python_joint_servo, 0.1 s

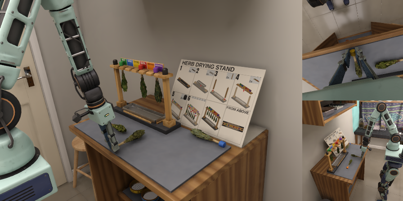R joints -8 27 10 139 120 -8 76, 377 89 43, 18 0 -98, 1 100 0, 20. Torso joints 446. Base. Camera -26 -653 529, 60 72 -36, 74 -67 -10
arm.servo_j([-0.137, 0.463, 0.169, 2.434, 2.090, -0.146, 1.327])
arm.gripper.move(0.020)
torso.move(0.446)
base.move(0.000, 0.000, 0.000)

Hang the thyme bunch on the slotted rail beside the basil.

arm.servo_j([-0.022, 0.424, 0.334, 2.412, 2.191, -0.287, 1.192])
arm.gripper.move(0.018)
